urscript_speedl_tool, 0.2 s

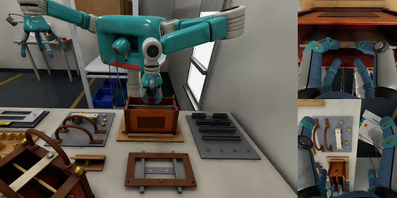R -420 145 586, 0 100 -1, 71 0 71, 126, tips 0 -73 123, 72 0 123, 0 72 123, -72 0 123. L 20 320 510, 3 100 1, -70 3 -71, 38, tips 0 26 123, 26 0 123, 0 -26 123, -26 0 123. Base. Camera 1306, 1 53 85, 100 -3 0

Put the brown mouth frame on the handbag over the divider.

speedl(in_tool([0.000, 0.000, 0.000, 0.00, 0.00, 0.00]), a=5) # right
rq_move(0) # right
set_thumb([0.000, 0.000, 0.000]) # right
set_index([0.000, 0.000, 0.000]) # right
set_middle([0.000, 0.000, 0.000]) # right
set_ring([0.000, 0.000, 0.000]) # right
speedl(in_tool([0.033, 0.024, -0.057, 0.00, 0.00, -0.14]), a=5) # left
rq_move(98) # left
set_thumb([0.000, 0.085, 0.000]) # left
set_index([0.083, 0.000, 0.000]) # left
set_middle([0.000, -0.086, 0.000]) # left
set_ring([-0.083, 0.000, 0.000]) # left
set_base([0.000, 0.000, 0.00])
